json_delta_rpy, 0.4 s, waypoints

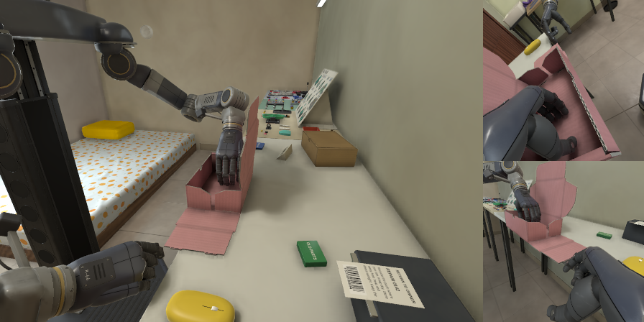R 397 -290 793, -7 64 -77, 82 48 31, 41, tips 15 8 125, 15 85 125, 6 43 74, -10 40 66, -21 39 60. L 481 42 818, 0 3 -100, -6 100 3, 39, tips 15 -19 124, 21 -73 126, 4 -75 126, -12 -75 121, -28 -77 109. Base. Camera 636 -590 1149, -15 91 -39, 99 17 1

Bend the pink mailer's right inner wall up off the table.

{"right": {"position": {"x": 1.6, "y": 28.3, "z": -1.1}, "rotation": {"roll": 0.0, "pitch": 0.2, "yaw": -0.3}, "thumb": {"thumb_x": 0.0, "thumb_y": -0.1, "thumb_z": 0.0}, "index": {"index_x": 0.0, "index_y": 0.2, "index_z": 0.0}, "middle": {"middle_x": 0.0, "middle_y": 0.0, "middle_z": -0.5}, "ring": {"ring_x": -0.1, "ring_y": -0.7, "ring_z": -0.6}, "little": {"little_x": -0.4, "little_y": 0.2, "little_z": -0.5}}, "left": {"position": {"x": -1.9, "y": 0.8, "z": -7.9}, "rotation": {"roll": 1.2, "pitch": 0.4, "yaw": -0.3}, "grip": 0.46, "thumb": {"thumb_x": 0.1, "thumb_y": -0.4, "thumb_z": 0.1}, "index": {"index_x": 0.9, "index_y": -9.0, "index_z": 0.0}, "middle": {"middle_x": 0.5, "middle_y": -1.0, "middle_z": 0.2}, "ring": {"ring_x": 0.0, "ring_y": -0.7, "ring_z": 0.0}, "little": {"little_x": -0.1, "little_y": 0.0, "little_z": 0.0}}, "base": {"forward": 0.1, "left": 0.0, "turn_left": 0.0}}
